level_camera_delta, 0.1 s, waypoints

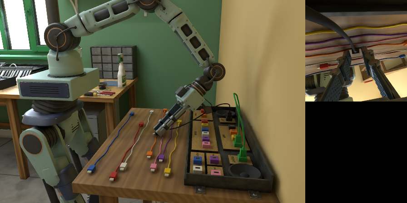R 26 357 844, -70 69 -20, 21 -7 -98, 27. Base. Camera 384, 0 29 96, 100 1 0

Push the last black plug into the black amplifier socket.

R499501500500500500473 B500500500
